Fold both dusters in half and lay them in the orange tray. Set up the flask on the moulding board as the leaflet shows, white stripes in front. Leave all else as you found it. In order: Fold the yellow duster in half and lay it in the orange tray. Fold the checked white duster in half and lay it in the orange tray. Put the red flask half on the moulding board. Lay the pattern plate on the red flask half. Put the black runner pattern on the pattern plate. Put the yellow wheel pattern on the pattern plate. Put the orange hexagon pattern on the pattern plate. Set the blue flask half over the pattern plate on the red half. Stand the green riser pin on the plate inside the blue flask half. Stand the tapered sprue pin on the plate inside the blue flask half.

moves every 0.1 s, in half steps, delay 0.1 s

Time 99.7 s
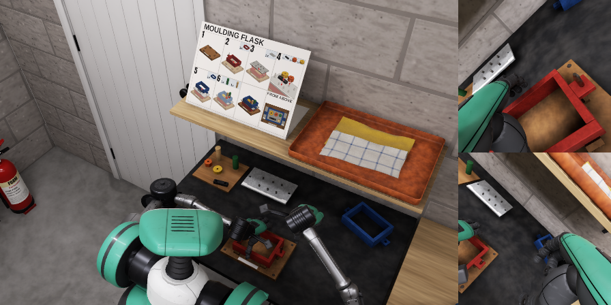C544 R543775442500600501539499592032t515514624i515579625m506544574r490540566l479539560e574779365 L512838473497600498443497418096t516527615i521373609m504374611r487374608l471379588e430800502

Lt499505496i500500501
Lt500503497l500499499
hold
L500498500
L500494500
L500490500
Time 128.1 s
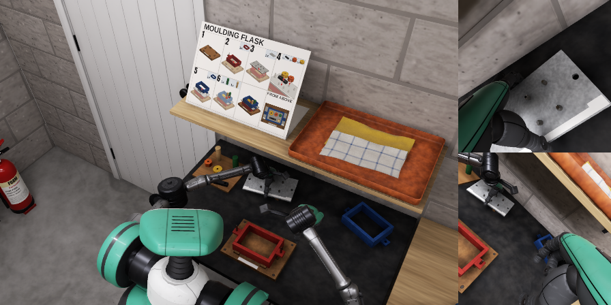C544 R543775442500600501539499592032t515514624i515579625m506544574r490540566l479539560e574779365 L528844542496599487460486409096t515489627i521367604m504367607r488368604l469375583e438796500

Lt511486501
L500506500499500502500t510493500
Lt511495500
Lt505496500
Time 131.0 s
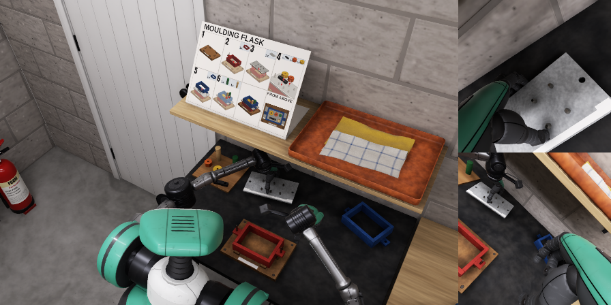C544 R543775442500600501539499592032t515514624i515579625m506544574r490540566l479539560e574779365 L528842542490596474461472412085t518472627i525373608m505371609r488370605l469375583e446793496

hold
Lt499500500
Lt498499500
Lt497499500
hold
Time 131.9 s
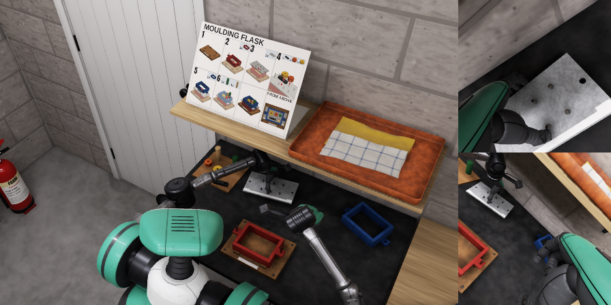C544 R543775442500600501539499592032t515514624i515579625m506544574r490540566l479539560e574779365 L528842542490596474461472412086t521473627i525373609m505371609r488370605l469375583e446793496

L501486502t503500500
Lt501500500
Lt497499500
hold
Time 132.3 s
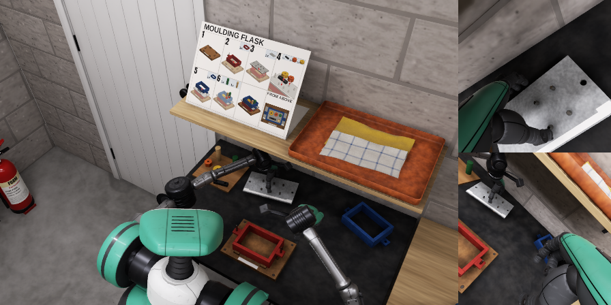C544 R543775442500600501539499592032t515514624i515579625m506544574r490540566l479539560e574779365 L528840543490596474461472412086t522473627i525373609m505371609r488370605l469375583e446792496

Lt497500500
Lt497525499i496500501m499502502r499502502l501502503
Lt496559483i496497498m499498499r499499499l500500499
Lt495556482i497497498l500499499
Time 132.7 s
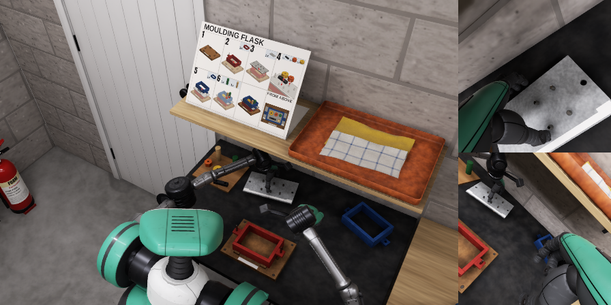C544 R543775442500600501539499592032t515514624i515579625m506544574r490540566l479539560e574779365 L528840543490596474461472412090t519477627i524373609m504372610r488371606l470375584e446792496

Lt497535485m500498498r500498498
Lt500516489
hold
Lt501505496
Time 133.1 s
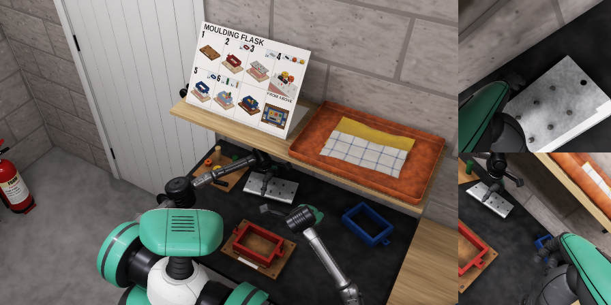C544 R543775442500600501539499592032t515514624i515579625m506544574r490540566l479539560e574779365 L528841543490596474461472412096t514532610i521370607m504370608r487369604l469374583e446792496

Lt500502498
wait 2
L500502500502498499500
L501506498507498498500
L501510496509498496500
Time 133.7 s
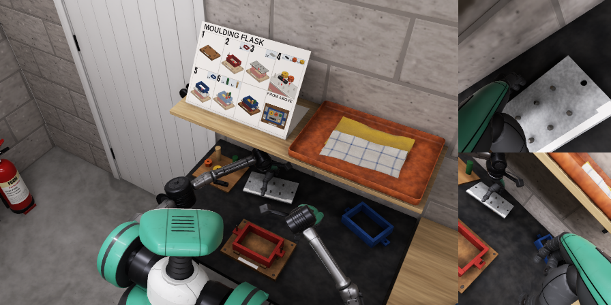C544 R543775442500600501539499592032t515514624i515579625m506544574r490540566l479539560e574779365 L528841543491596475461474412096t515536606i521370607m504370608r487369604l469375583e446792496

L501510496509500496500
L501508496507500496500
L499510496507498496500e483504510
L501510496509498496500
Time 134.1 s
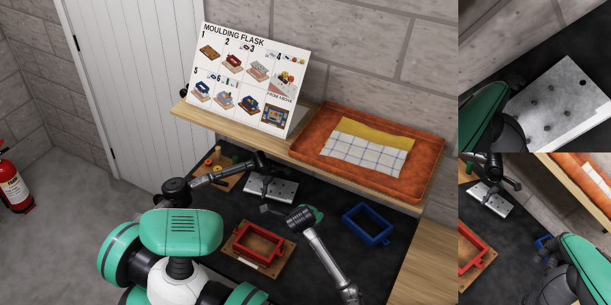C544 R543775442500600501539499592032t515514624i515579625m506544574r490540566l479539560e574779365 L528843542493598481461480410096t515536606i521370607m504370608r487369604l469375583e443794498

L501508496509498496500
L501508496509498496500
L499508496507498496500
L499510496507500496500
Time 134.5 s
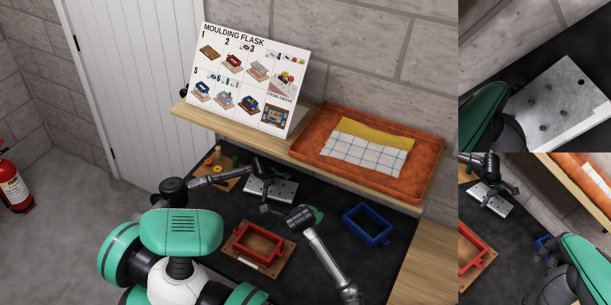C544 R543775442500600501539499592032t515514624i515579625m506544574r490540566l479539560e574779365 L529845542496599488462488408096t515536606i521370607m504370608r487369604l469375583e439796499

L501508496509500496500
L501510498509498498500
L501508498507498498500
L501506496
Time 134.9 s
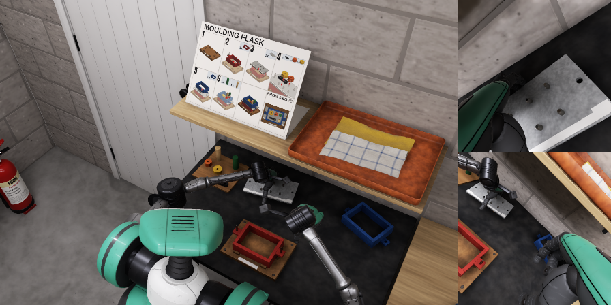C544 R543775442500600501539499592032t515514624i515579625m506544574r490540566l479539560e574779365 L529847541498600493463493407096t515536606i521370607m504370608r487369604l469375583e437797500

L501502498502500499500
hold
hold
hold
Lt488492507
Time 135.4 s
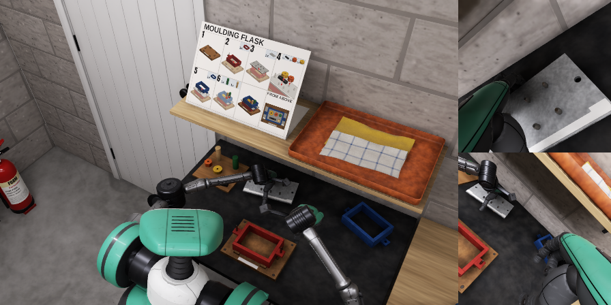C544 R543775442500600501539499592032t515514624i515579625m506544574r490540566l479539560e574779365 L529848541499600495463495407096t515536606i521370607m504370608r487369604l469375583e437798500

Lt489482513
Lt489478513
Lt492477509
Lt498467508
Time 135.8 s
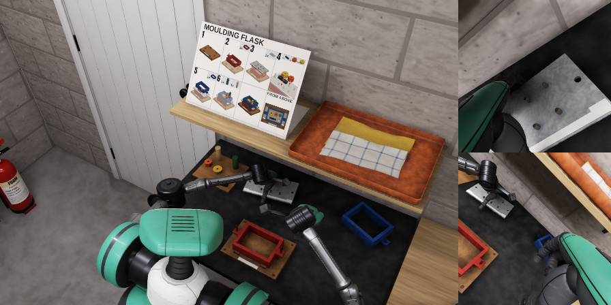C544 R543775442500600501539499592032t515514624i515579625m506544574r490540566l479539560e574779365 L529848541499600495463495407096t502515620i521370607m504370608r487369604l469375583e437798500

Lt502458506
Lt505458503
Lt504458500
Lt504462499i500507505m500505503r500504503
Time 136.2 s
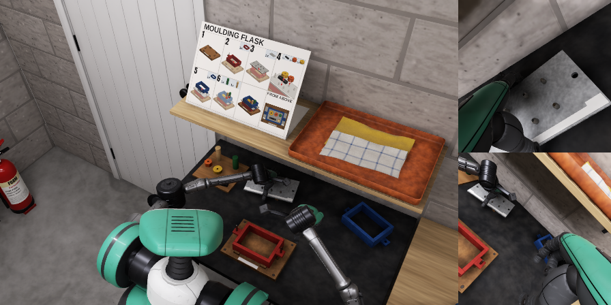C544 R543775442500600501539499592032t515514624i515579625m506544574r490540566l479539560e574779365 L529847541499600494463495407096t501492624i521364602m504364605r487364601l469375583e437798500

Lt504465500i499509507m500508505r500507505
Li499511508
hold
hold
L499500502
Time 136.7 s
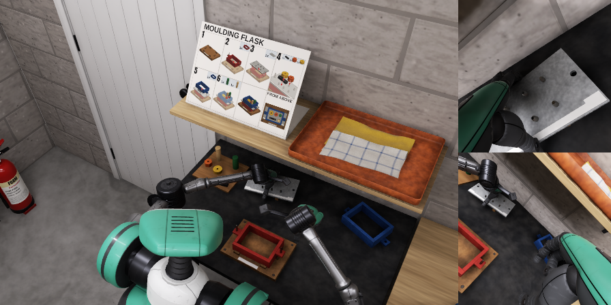C544 R543775442500600501539499592032t515514624i515579625m506544574r490540566l479539560e574779365 L529847541499600494463495407096t501490624i521363601m504362604r487363600l469375583e437797500

L499498502
L498496501
L498498499
L498498499
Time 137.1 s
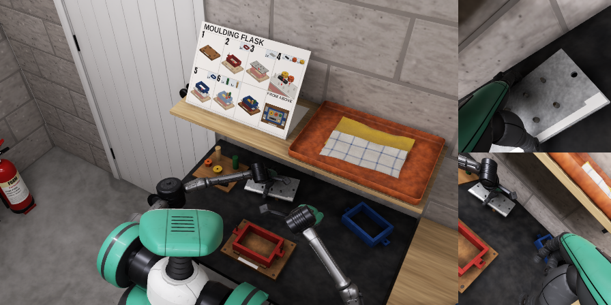C544 R543775442500600501539499592032t515514624i515579625m506544574r490540566l479539560e574779365 L529846541499600494463494407096t501489625i521364601m504363605r487364601l469375583e437797500

hold
hold
hold
L500502500
L500500500
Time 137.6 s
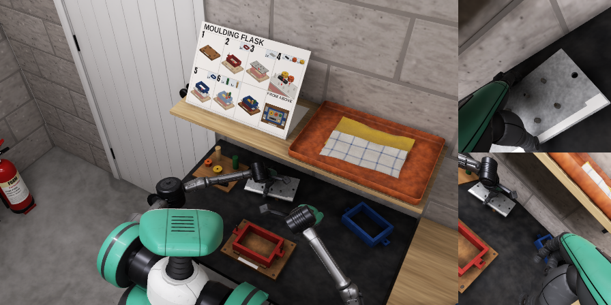C544 R543775442500600501539499592032t515514624i515579625m506544574r490540566l479539560e574779365 L529845541499600494463495407096t501488625i521364602m504364605r487364601l469375583e437797500

L498500499
hold
hold
hold
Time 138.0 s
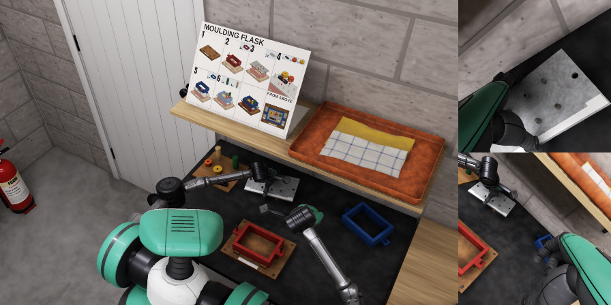C544 R543775442500600501539499592032t515514624i515579625m506544574r490540566l479539560e574779365 L529844541499600494463495407096t501487625i521364602m504364605r487365601l469375583e437797500

L500506500
L500508500
L498510499
L498512499
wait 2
L498512499498500501500
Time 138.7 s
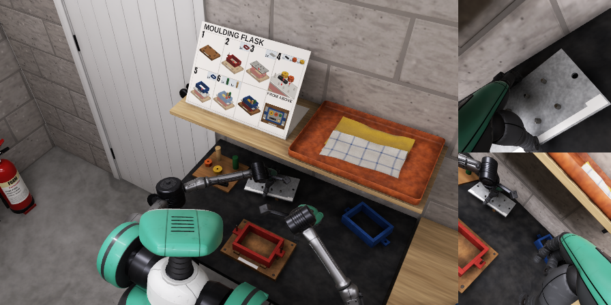C544 R543774442500600501539499592032t515514624i515579625m506544574r490540566l479539560e574779365 L529845541499600495463495407096t501487625i521364602m504364605r487365601l469375583e437797500

L500512500495500503500
L499512502495500505500
L499510502495500505500
L498510499495500505500
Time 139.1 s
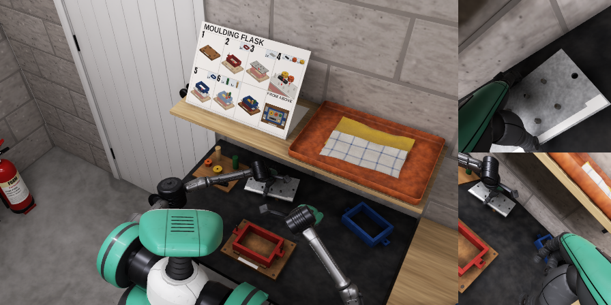C544 R543775442500600501539499592032t515514624i515579625m506544574r490540566l479539560e574779365 L529845541497600492463491407096t501487625i521364602m504364605r487365601l469375583e439796499

L498510499495500505500
L498510501495500503500
L499510502495500503500
L499508502495500505500
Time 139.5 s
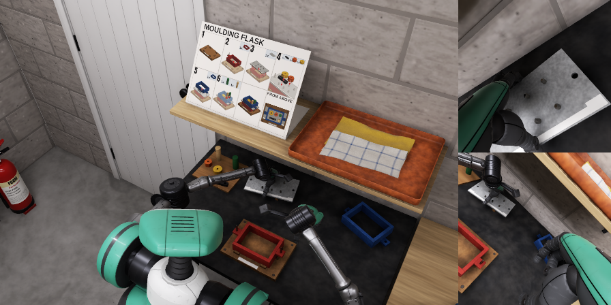C544 R543775442500600501539499592032t515514624i515579625m506544574r490540566l479539560e574779365 L529845541495599488463487408096t501487625i521364602m504364605r487365601l469375583e440796499

L500508500495500505500
L500508500495500505500
L498508499495500503500
hold
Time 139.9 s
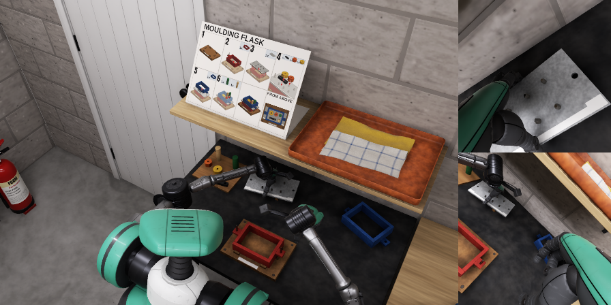C544 R543775442500600501539499592032t515514624i515579625m506544574r490540566l479539560e574779365 L529845541492598484464483408096t501487625i521364602m504364605r487365601l469375583e443795497

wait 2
Lt502485501i500505503m500504502r500503502
Lt500499500i500500501m500500501r500500501
Lt500501500i500500501m500500501r500500501
Lt500501500i500501500m500501500r500501500
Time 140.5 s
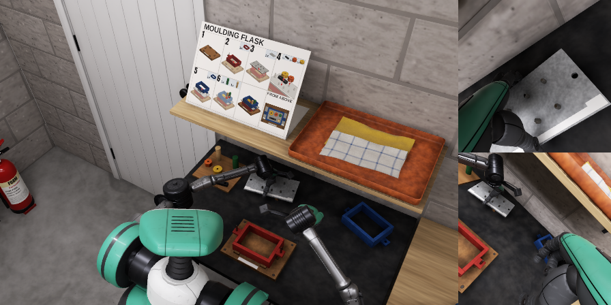C544 R543775442500600501539499592032t515514624i515579625m506544574r490540566l479539560e574779365 L529845541491598483464481409096t501489624i521363601m504363605r487364601l469375583e444795497

Lt502502501i500501501m500501500
Lt500502501i500502501m500501500
Lt507495501i500504504m500504502r500503503
Lt510497499i500507506m500505503r500504504
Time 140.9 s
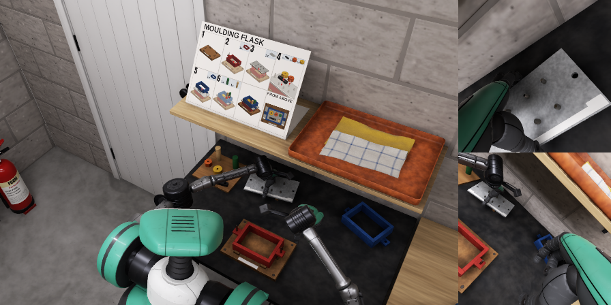C544 R543775442500600501539499592032t515514624i515579625m506544574r490540566l479539560e574779365 L529846541491598483464481409096t501492625i521364602m504363605r487365600l469375583e443795497

Lt513502497i500508507m500505503r500505504
Lt514516496i499508506m500505502r500505504
Lt511523497i499508506m500504502r500502501
Lt502525495i500507505m500502501
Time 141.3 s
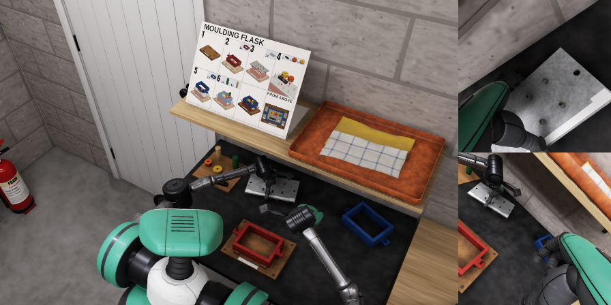C544 R543775442500600501539499592032t515514624i515579625m506544574r490540566l479539560e574779365 L529846541491598484464482409096t516501622i521370607m504369608r487370605l469375583e443795497

Lt498525492i500502501m500499500r500499499
L500498500t497523485i500499499
Lt498516488i500498498
Lt498508492i500497498
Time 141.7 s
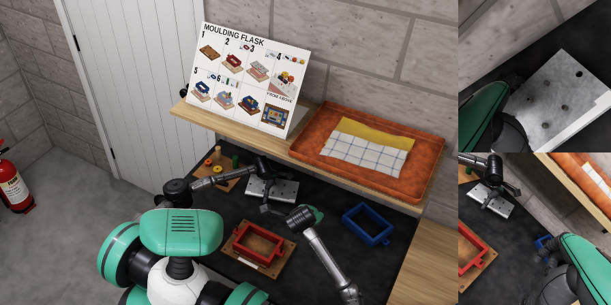C544 R543775442500600501539499592032t515514624i515579625m506544574r490540566l479539560e574779365 L529846541491598483464481409096t516532611i521373609m504369608r487370605l469375583e443795497

L500496500t499502497
L500486500
L500472500
L497462497
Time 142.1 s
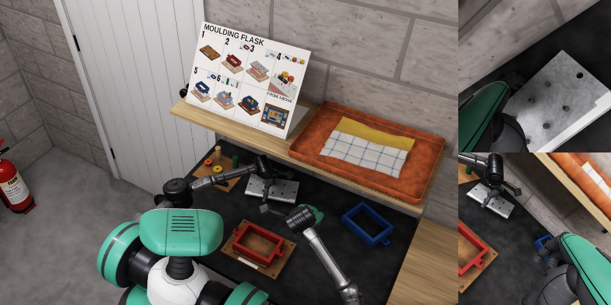C544 R543775442500600501539499592032t515514624i515579625m506544574r490540566l479539560e574779365 L529844541491598483464481409096t515536606i521371607m504369608r487370605l469375583e443795497

L494458492
L494460490
L496466493
L497480495
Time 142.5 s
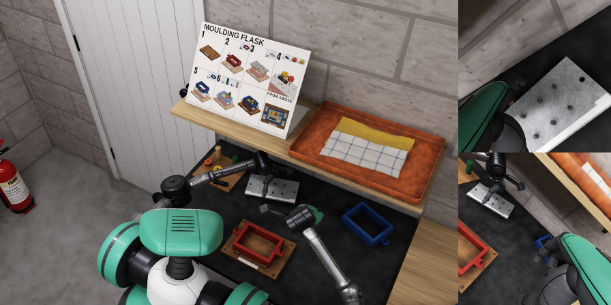C544 R543775442500600501539499592032t515514624i515579625m506544574r490540566l479539560e574779365 L528836540491598484464482409096t515536606i521371607m504369608r487370605l469375583e442791498

hold
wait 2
Lt500499501i500501501m500502501
Lt500495506i498506507m499524507r500510506l500502503
Lt501487512i496514512m500562500r500549509l502523518
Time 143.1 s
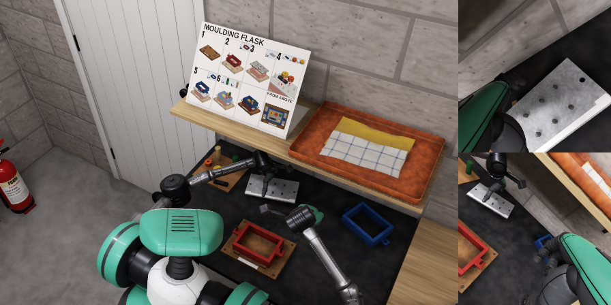C544 R543775442500600501539499592032t515514624i515579625m506544574r490540566l479539560e574779365 L528835539491598483464481409096t515536606i521371608m504369608r487370605l469375583e442791499

Lt500482514i495521514m501575480r501582485l506564518
Lt500482511i496515509m502559464r502575461l509581487
Lt502487506i498512505m502529465r501541454l507561459
Lt500493503l503524460
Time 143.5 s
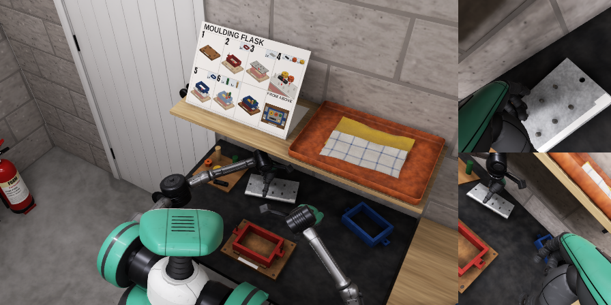C544 R543775442500600501539499592032t515514624i515579625m506544574r490540566l479539560e574779365 L528835539491598483464481409087t515519620i516389622m505446594r489449595l475437601e442791499

Ll501504483
Lr501500498l501500495
Lr501500499
Ll500499497
hold
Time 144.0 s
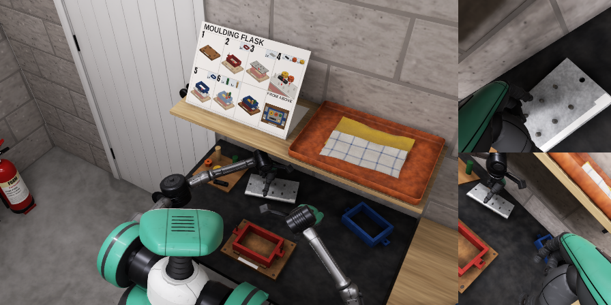C544 R543775442500600501539499592032t515514624i515579625m506544574r490540566l479539560e574779365 L528835539491598483464481409070t515512623i515399625m506456574r490460567l479461561e442791499

Ll500500499
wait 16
R504512514504502507500 L496492501500498494500t500491501i500503500e483494510
R508528531508504515500 L489486501500498485500t500486501i500509500
R513550558510504517500 L475484501503496476500t500485501i500510500
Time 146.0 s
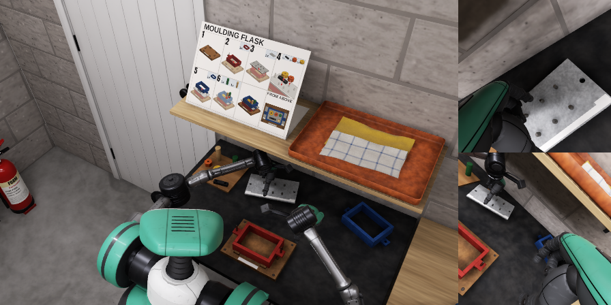C544 R544776444497600502540499592032t515514624i515579625m506544574r490540566l479539560e574780365 L528834539494598483464482408063t515507624i515402626m506456574r490460566l479461560e441791499

R516562577510502517500 L461488499500498469500t500487500i500506499
R517572590508500517500 L444496499499500466500t500487500i500507499
R518576592508500515500 L432504498497504466500t500493500i500511500
R518578592509500513500 L422510495497506466500t500495500
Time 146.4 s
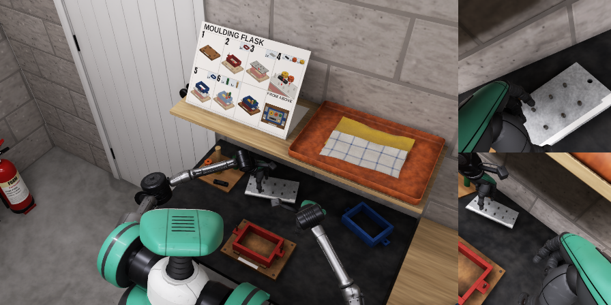C544 R547791462484598508541499591032t515514624i515579625m506544574r490540566l479539560e574787368 L518833539517597484461491408039t515489624i515415625m506456574r490460566l479461560e417797506

R519576590507498510500 L419510492495506467500t500497500i500505500
R519576590507498510500 L424510491495504467500t500496500i500503500r500500499
R519576590507498512500 L436510493494502469500t501484498i501514498m500500498r500500497l500500498
R519578590507498512500 L457508496494498476500t500501500i500501500m500501500r499500500l501500500
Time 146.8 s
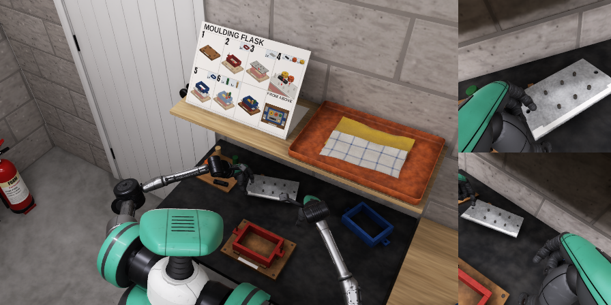C544 R550804478477597512540499592032t515514624i515579625m506544574r490540566l479539560e574793374 L505834538536591481458498409032t515486624i515421626m506456574r490460566l479461559e398802504

R519576590507498512500 L480502498495498482500t500503500i500497500r500500501
R519578590507498512500 L494500498496498491500t499507501m500500501l500500501
R519578590507500512500
R519578590506500514500
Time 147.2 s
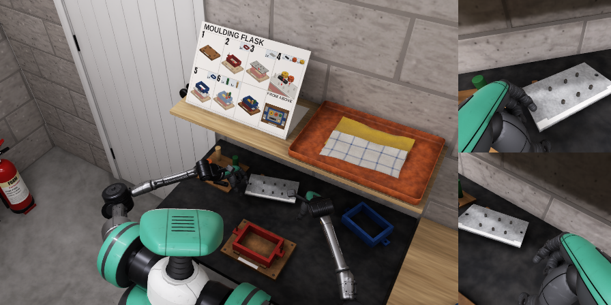C544 R554819496467593514538499592032t515514624i515579625m506544574r490540566l479539560e572801384 L502835537546586479459499409032t515486624i516421625m506457574r490460566l479461559e387804502

R518574586508502517500
R515558566507504519500
R509538544508506517500
R504516522506504510500
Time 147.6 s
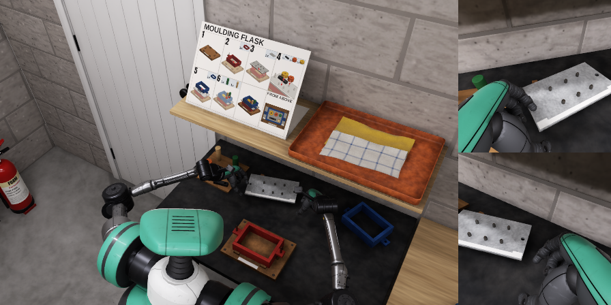C544 R557833512455587519540500592032t515514624i515579625m506544574r490540566l479539560e567809397 L502835537546586479459499409032t515486625i516421625m506456574r490460566l478461560e387804502

hold
hold
hold
hold
B502498502
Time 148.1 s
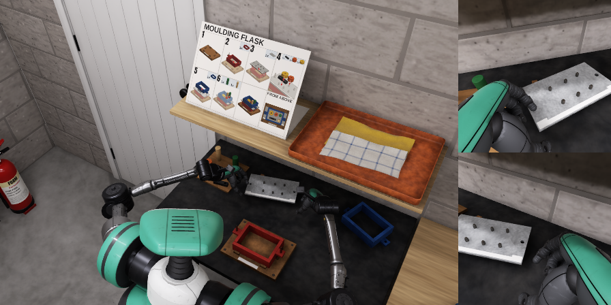C544 R557834513454587520540500592032t515514624i515579625m506544574r490540566l479539560e566809397 L502835537546586479459499409032t515486625i516421625m506456574r490460566l478461560e387804502

B508494508
L500500500 B517487518
B525481526
B530477531
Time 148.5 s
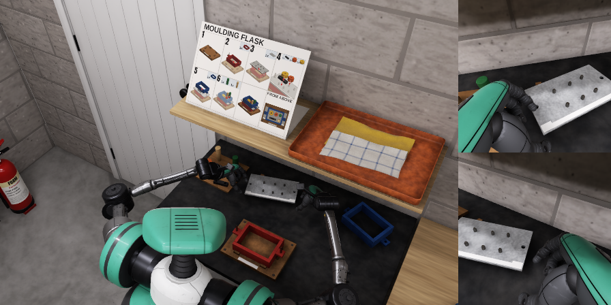C544 R558833520454587519536499593032t515514624i515579625m506544574r490540566l479539560e572809405 L501834542547586481463499407032t515486625i516421625m506456574r490460566l478461560e389804502

B531476531
B529478529
B523482524
B515489516
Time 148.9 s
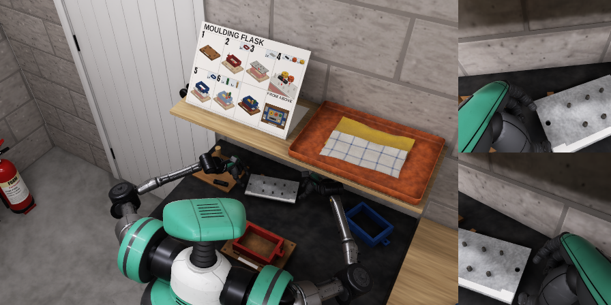C544 R561834533452587515530500596032t515514624i515579625m506544574r490540566l479539560e582809417 L503835551548586484470499405032t515486625i516421625m506456574r490460566l478461560e393804502

hold
R497496497 L497496497501500498500
hold
hold
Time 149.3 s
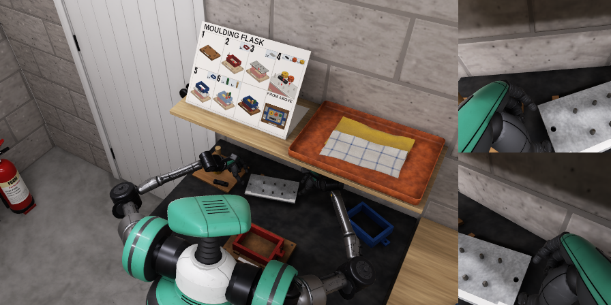C544 R560833536452587514528500596032t515514624i515579625m506544574r490540566l479539560e586809423 L502835553549586485471499404032t515486625i516421625m506456574r490460566l478461560e394804502

hold
hold
hold
hold
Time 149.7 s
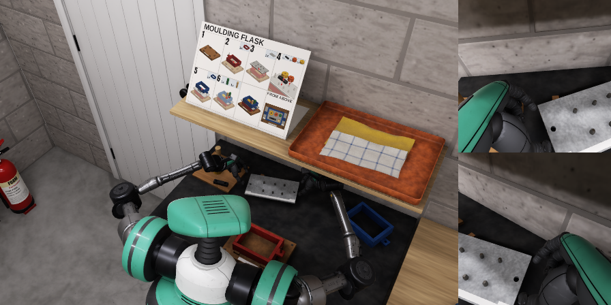C544 R561834536452587514528500596032t515514624i515579625m506544574r490540566l479539560e585809423 L503835553549586485471499404032t515486625i516421625m506456574r490460566l478461560e394804502

R500514500 L499516498
R500532500 L499534498
R500544500 L499544496
R498540499 L499540498
